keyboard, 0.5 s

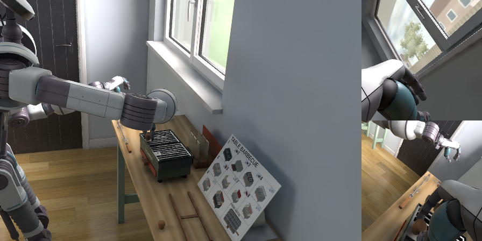R -99 892 1691, -1 100 0, -47 -1 88, 9, tips 13 38 153, 30 78 155, 9 56 87. L -291 869 2216, 39 69 61, -36 73 -59, 24, tips 22 -36 153, 30 -80 155, 6 -81 155. Base. Camera 1053, 3 43 90, 100 -7 0

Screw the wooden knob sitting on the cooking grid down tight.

R> z9 thumb -1 -16 1 index -4 16 2
